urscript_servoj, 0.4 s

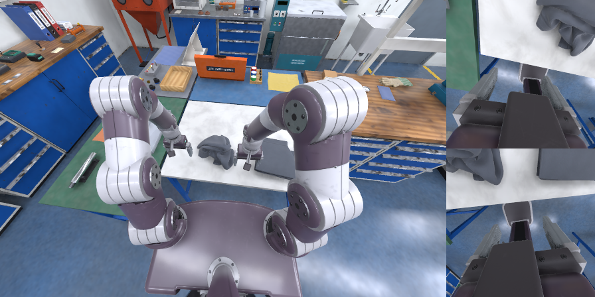R joints -20 14 15 125 0 26 20, 340 -87 1079, 0 0 -100, 0 -100 0, 91. L joints 9 22 21 110 1 26 -12, 404 241 1041, 0 -1 -100, -4 -100 1, 94. Torso joints 830. Base. Camera 12 4 1693, 55 3 -84, 5 -100 0
servoj([-0.3495, 0.2401, 0.2635, 2.1773, -0.0058, 0.4564, 0.3553]) # right
rq_move(8) # right
servoj([0.1544, 0.3858, 0.3729, 1.9210, 0.0162, 0.4588, -0.2123]) # left
rq_move(0) # left
set_torso([0.830])
set_base([0.000, 0.000, 0.0000])

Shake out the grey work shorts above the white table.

servoj([-0.3982, 0.3041, 0.2878, 2.1314, -0.0403, 0.3875, 0.4367]) # right
rq_move(22) # right
servoj([0.1738, 0.4299, 0.3908, 1.8797, 0.1161, 0.4203, -0.5200]) # left
rq_move(8) # left
